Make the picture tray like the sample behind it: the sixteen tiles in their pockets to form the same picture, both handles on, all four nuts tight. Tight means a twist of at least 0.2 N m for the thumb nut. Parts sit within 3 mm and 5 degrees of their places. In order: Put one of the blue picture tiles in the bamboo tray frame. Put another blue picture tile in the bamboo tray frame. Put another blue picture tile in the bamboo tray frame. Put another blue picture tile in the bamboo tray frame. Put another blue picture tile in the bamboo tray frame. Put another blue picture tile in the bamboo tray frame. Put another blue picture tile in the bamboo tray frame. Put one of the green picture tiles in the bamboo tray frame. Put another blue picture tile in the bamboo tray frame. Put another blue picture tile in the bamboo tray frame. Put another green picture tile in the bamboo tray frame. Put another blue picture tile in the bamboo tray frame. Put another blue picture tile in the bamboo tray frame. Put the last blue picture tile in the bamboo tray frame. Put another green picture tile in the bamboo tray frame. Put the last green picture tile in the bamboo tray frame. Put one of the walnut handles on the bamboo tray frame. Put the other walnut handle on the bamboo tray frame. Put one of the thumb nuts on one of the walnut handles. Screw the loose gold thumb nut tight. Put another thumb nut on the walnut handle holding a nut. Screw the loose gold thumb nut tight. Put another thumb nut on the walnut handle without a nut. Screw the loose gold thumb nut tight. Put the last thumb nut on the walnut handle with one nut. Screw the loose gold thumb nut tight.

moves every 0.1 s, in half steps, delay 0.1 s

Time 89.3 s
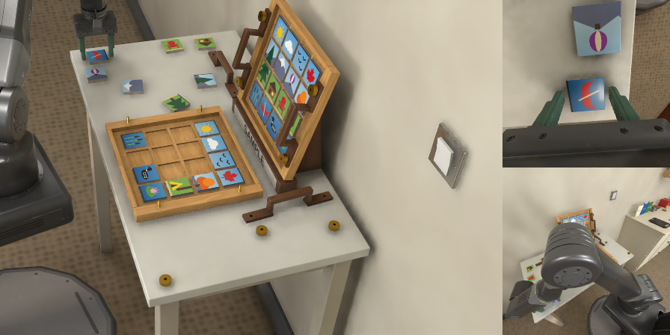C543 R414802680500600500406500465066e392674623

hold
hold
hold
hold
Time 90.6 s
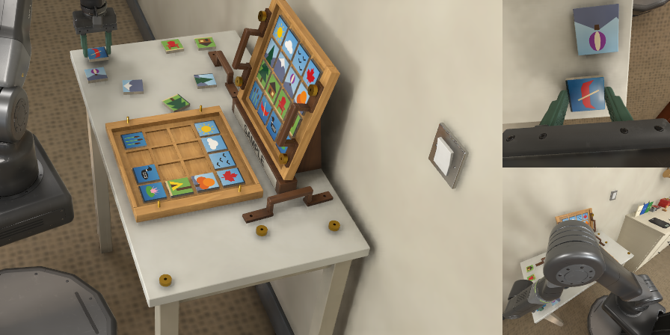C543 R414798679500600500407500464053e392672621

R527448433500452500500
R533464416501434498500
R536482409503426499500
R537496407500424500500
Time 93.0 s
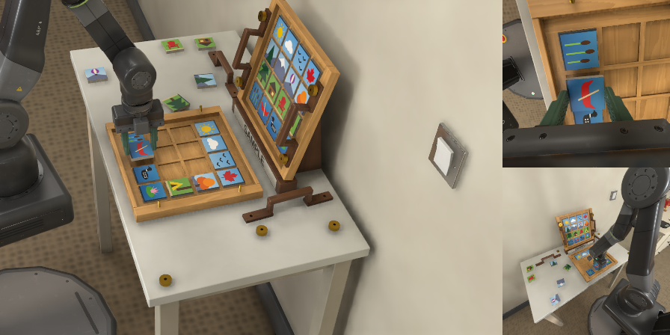C543 R457795575502600505594496534053e422651569

hold
hold
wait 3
R499504502
hold
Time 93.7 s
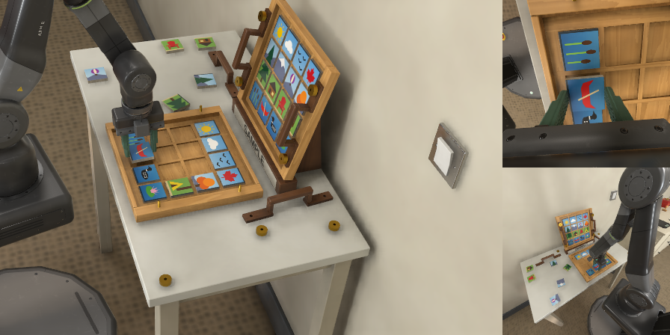C543 R457796575502600505594496534053e422651570

hold
hold
R497514501
R497522501
R498518499
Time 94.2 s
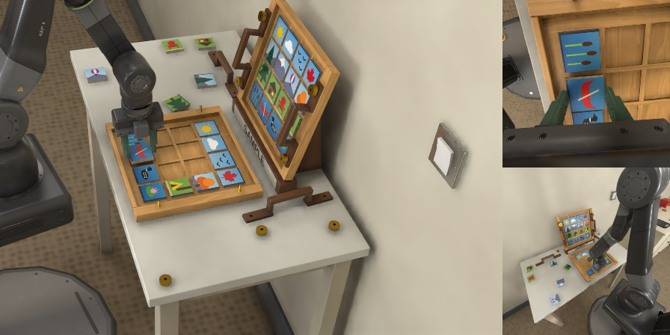C543 R456797575502600505594496534053e423652571

R497508496
R498506495
R497506492
R498506495499500502500
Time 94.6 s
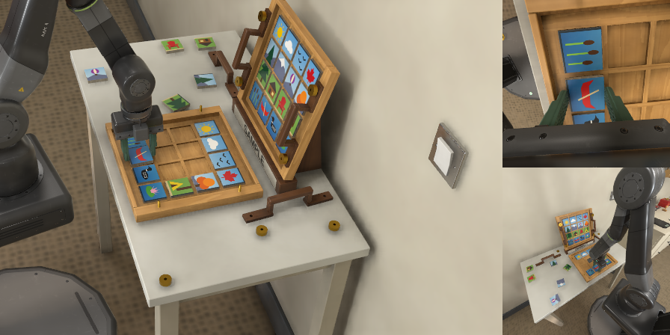C543 R456799574502600505594496534053e425653572

R498506499496500503500
R500508500493500501500
R500508500493500501514
R499506502496498503508
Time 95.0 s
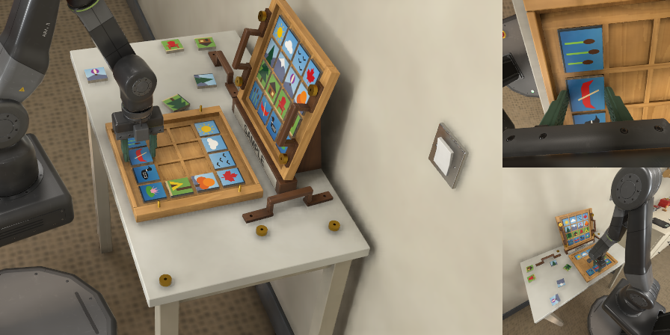C543 R456800574501600502594498534053e426654573

hold
R500504500500500500500
hold
hold
R499490502
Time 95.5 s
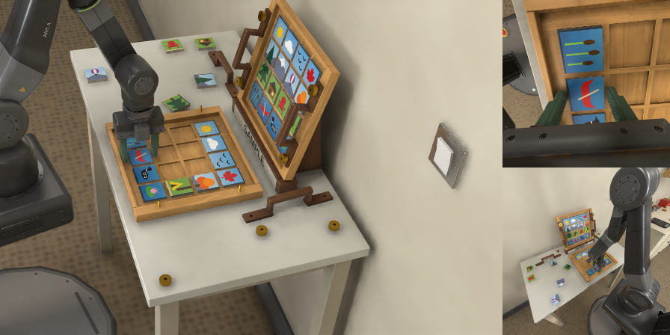C543 R456800574500600501594500535061e427654574

R501476507500500500505
R511472534500496500500
R518478564500492500500
R523486582500488500500
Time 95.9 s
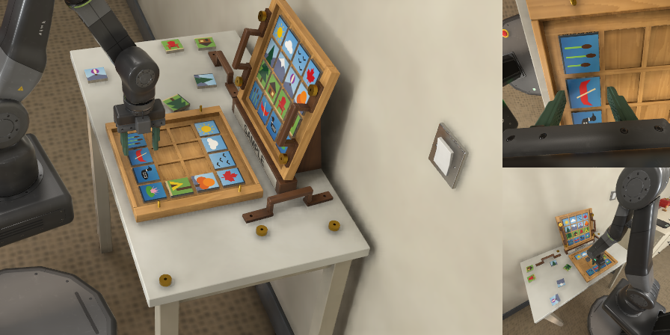C543 R457795578500600501593500536066e422652572

R526494590500486500500
R529500593500484500500
R529502593500482500500
R529504593500482500500
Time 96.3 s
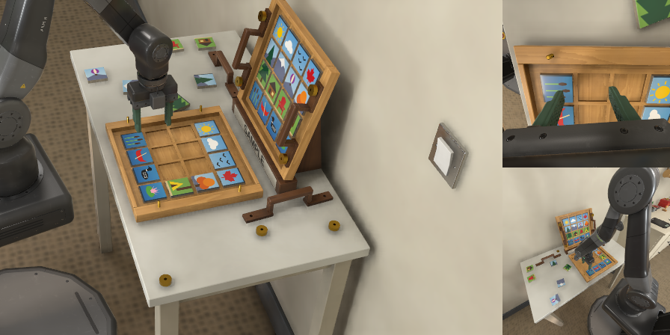C543 R463792597500600500589500546066e421654580

R526504594500482500500
R526506594502482501500
R528506591502482501500
R524510580501484498500
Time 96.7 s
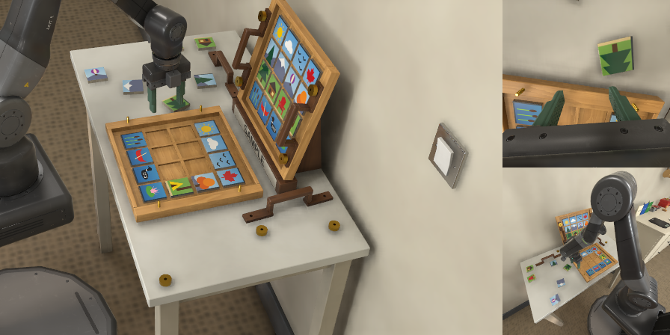C543 R469792618500600500582500558066e423659590

R520514565501486498500
R512522536500490500500
R503526512502494501500
R499516502
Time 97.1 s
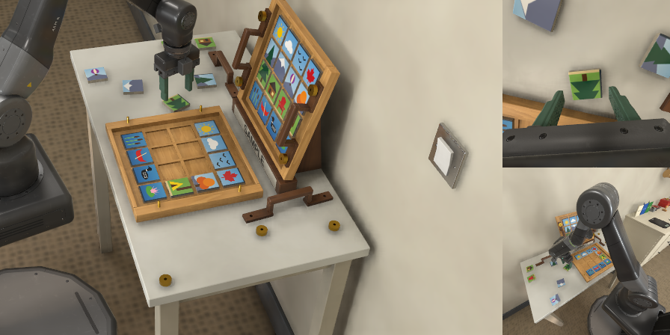C543 R473795632500600499575501566066e426665599

hold
R501504498
hold
hold
